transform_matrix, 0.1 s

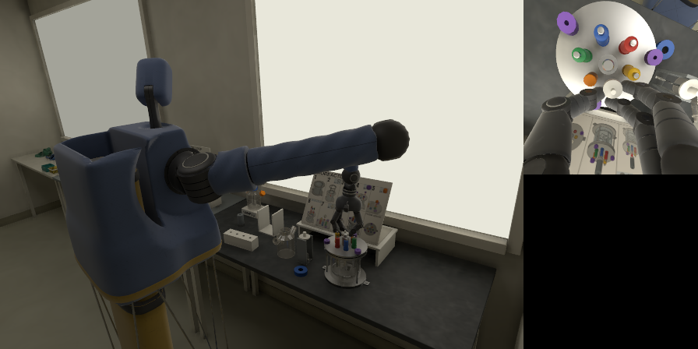R 705 -349 197, -7 2 -100, -38 92 4, 11, tips 0 -20 175, 15 25 178, -15 0 176. Base. Camera -448 -1109 954, 63 71 -33, 73 -68 -6
matrix: -0.922 -0.380 -0.073 0.705 -0.383 0.924 0.018 -0.349 0.060 0.044 -0.997 0.197; gripper: 0.011; thumb: 0.000 -0.020 0.175; index: 0.015 0.025 0.178; middle: -0.015 0.000 0.176
base: 0.000 0.000 0.000

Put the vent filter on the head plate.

matrix: -0.922 -0.381 -0.072 0.706 -0.383 0.924 0.018 -0.348 0.060 0.044 -0.997 0.194; gripper: 0.000; thumb: 0.000 -0.006 0.169; index: 0.015 0.000 0.168; middle: -0.015 0.002 0.177
